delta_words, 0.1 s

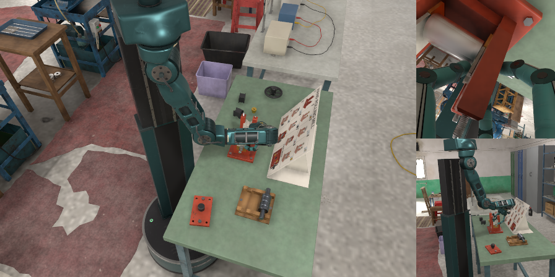R 141 1118 965, -48 83 28, -38 10 -92, 43, tips 0 -32 153, 25 14 152, -25 14 151. Base. Camera 1233, -2 75 66, 100 2 0

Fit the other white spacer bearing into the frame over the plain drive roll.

R right 0 open 12t500495500i507504501m493504501 B500500500
